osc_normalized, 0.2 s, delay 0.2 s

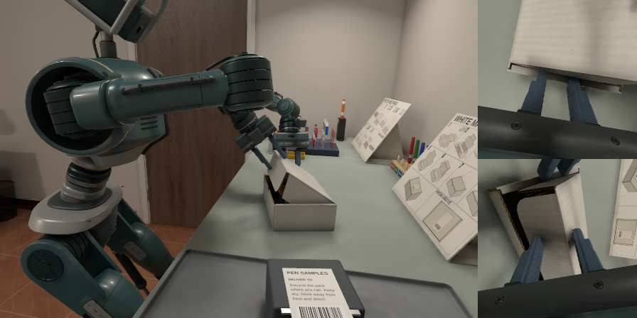R 456 22 939, 62 -1 -78, 78 -1 62, 40. L 523 100 881, 0 -48 -88, -100 2 -1, 27. Base. Camera 319 -783 1165, 4 96 -27, 100 -4 1

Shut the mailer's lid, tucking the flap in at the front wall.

[-0.030, 0.000, -0.074, 0.000, 0.002, 0.005, 0.34, 0.000, 0.000, 0.000, 0.000, 0.000, 0.000, 0.49, 0.000, 0.000, 0.000]
